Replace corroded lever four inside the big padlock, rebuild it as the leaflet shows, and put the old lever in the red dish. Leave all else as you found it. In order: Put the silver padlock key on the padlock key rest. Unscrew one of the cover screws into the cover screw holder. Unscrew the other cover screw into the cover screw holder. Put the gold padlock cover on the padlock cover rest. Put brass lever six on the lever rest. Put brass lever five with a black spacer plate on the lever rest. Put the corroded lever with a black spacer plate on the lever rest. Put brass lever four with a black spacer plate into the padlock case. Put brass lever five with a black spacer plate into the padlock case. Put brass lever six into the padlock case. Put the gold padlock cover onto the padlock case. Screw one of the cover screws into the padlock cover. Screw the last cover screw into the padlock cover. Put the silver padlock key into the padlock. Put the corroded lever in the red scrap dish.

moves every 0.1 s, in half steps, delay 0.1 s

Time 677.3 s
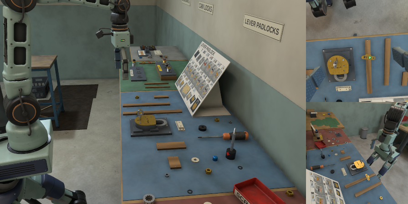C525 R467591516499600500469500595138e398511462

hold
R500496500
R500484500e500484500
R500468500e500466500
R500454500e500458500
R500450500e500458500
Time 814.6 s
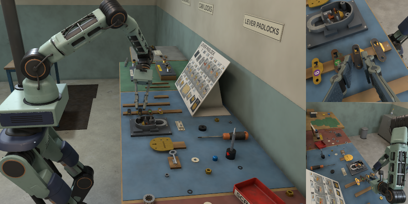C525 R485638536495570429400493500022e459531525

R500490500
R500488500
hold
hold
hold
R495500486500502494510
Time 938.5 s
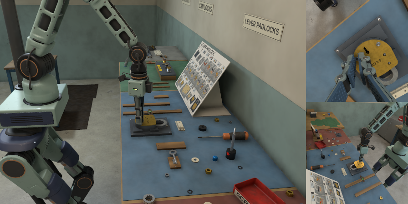C525 R487631489500600500552500585008e427496494

R499500501503602500500
R500500500500602500500
R500500500500604500500
R500500500500604500500
R500500500500604500500
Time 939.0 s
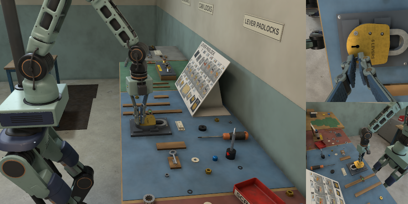C525 R487631489500600500599500513008e428496500

R500500500500602500500
R500500500500602500500
R499500501500604500500
R499500501500604500500e501502518
R499500501500602500500
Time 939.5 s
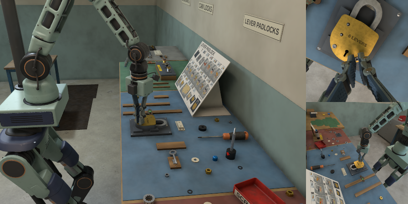C525 R487631489500600500566500425008e428497506

R499500501500602500500
R499500501500602500500
R499500501500588500500
R499500501500562500500
R499500501500536500500
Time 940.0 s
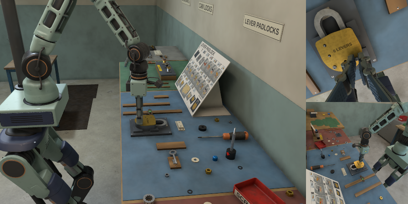C525 R487631489500600499488499401008e429498513

hold
R499500501501502501500
hold
hold
R499500501500498500509
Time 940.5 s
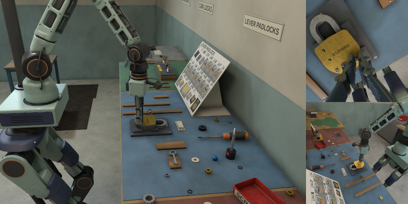C525 R487631489500600500481500402008e429498513

hold
hold
R503502500500500500500
R501500499500492500500
R501500499500476500500
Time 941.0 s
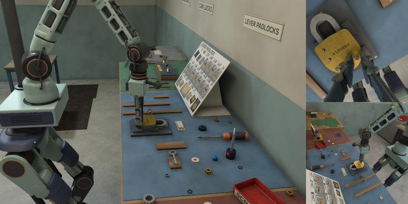C525 R487631489500600500484500401017e429498513

R500500500500448500500
R500498500499418499500
R500498500499398499500
R501500499500392500500
R501500499500392500500
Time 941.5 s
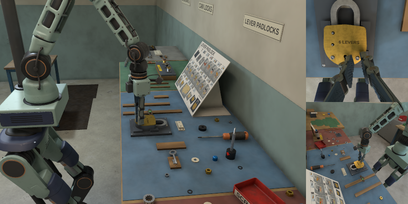C525 R487631489500600500558500418017e428497507

R500500500500394500500
R500500500500394500500
R500500500500394500500
R500498500500394500500
R500500500500392500500
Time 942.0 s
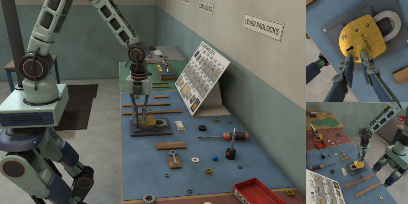C525 R487631489500600500600500507017e427496500

R500500500500392500500
R500500500500392500500
R500500500500394500500
R500500500500392500500
R500500500497392500500
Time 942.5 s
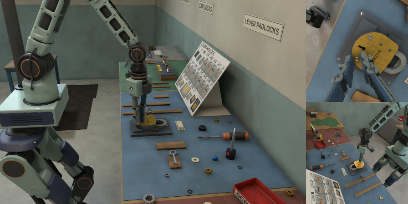C525 R487631489500600500546500589017e427496494

R500500500497392500500
R500500500500392500500
R500500497501394501500
R500500500500392500500
R500500500500392500500
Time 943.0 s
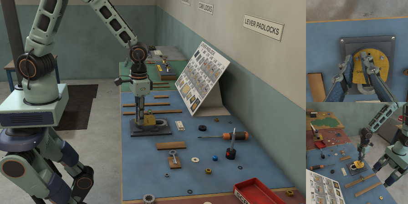C525 R487631489500600500447500585017e426496488

R500500500499394501500
R500500500499394501500
R500500500500392500500
R500500500500392500500
R500500500500392500500
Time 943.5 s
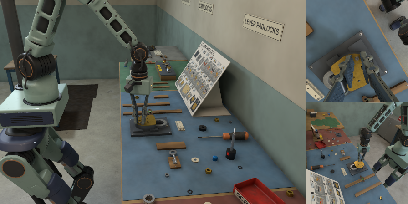C525 R487631489500600500400500499017e426497481

R500500500500392500500e498506463
R499500499500392500500
R499500499500394500500
R500502500500392500500
R500500500500394500500
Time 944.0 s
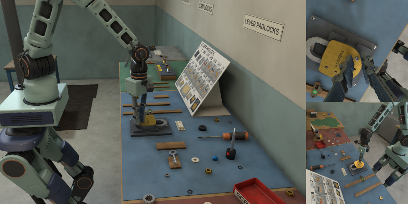C525 R487631489500600500458500409017e426499472

R500500500500410500500
R500502500499436499500
R500504500500464500500
R501502501500486500500
hold
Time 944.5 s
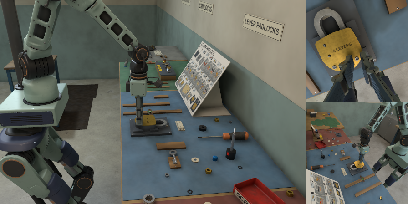C525 R487631489500600500499500400017e425501467

R500500500500500500500
hold
hold
R500502500500500500490
hold
hold
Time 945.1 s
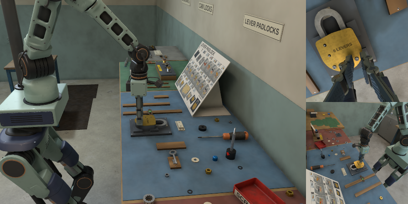C525 R487631489500600500500500400011e426501467

hold
R500500500500510500500
R500500500500526500500
R500500500500552500500
R500500500500582500500
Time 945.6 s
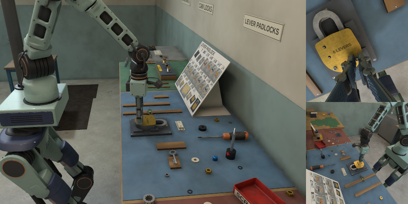C525 R487631489500600500478500402008e426501469

R500500500500600500500
R500500500500606500500
R500500500500606500500
R500500500500608500500
R500500500500608500500
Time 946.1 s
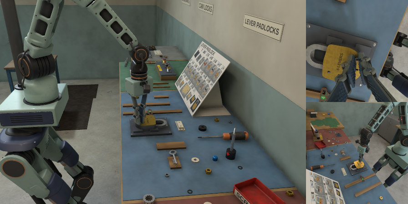C525 R487631489500600500410500456008e426498478

R500500500500606500500
R500500500500608500500
R500498500500608500500
R500498500500608500500
R500498500500606500500
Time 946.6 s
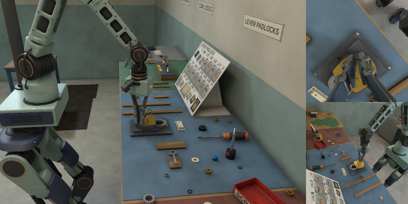C525 R487631489500600500416500554008e427496486

R500498500500606500500
R500498500500608500500
R500498500500608500500
R500498500500606500500
R500498500500606500500
